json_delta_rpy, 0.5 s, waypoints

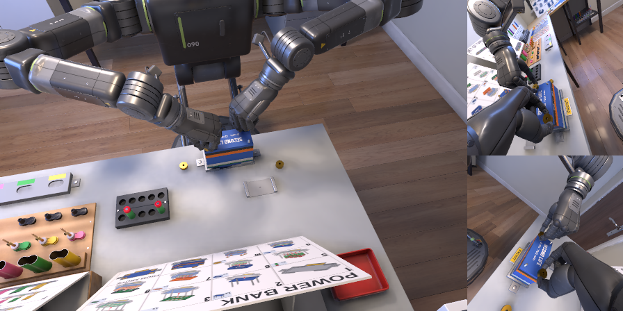R 456 -52 102, 0 0 -100, 3 100 0, 6, tips 15 32 124, 16 63 125, 7 45 63, -10 42 56, -22 41 51. L 414 52 101, 0 0 -100, -32 95 0, 7, tips 15 -31 124, 16 -61 125, 7 -45 63, -10 -42 56, -22 -41 51. Base. Camera 899 -52 669, -57 8 -82, 19 98 -3

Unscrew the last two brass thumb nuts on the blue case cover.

{"right": {"position": {"x": -0.7, "y": 0.1, "z": 0.0}, "rotation": {"roll": -0.3, "pitch": -0.1, "yaw": 42.1}, "grip": 0.00, "thumb": {"thumb_x": 1.1, "thumb_y": 16.1, "thumb_z": -5.4}, "index": {"index_x": 2.5, "index_y": -16.6, "index_z": -5.7}, "middle": {"middle_x": 0.0, "middle_y": -0.1, "middle_z": 0.0}, "ring": {"ring_x": -0.4, "ring_y": -0.2, "ring_z": 0.3}, "little": {"little_x": 0.3, "little_y": 0.3, "little_z": -0.4}}, "left": {"position": {"x": -0.2, "y": 1.1, "z": 0.2}, "rotation": {"roll": 0.2, "pitch": -0.2, "yaw": 41.9}, "grip": 0.00, "thumb": {"thumb_x": 3.0, "thumb_y": -15.7, "thumb_z": -4.9}, "index": {"index_x": 2.5, "index_y": 16.0, "index_z": -5.0}, "middle": {"middle_x": 0.0, "middle_y": 0.0, "middle_z": -0.1}, "ring": {"ring_x": -0.5, "ring_y": -0.5, "ring_z": -0.5}, "little": {"little_x": 0.2, "little_y": -0.4, "little_z": -0.5}}}
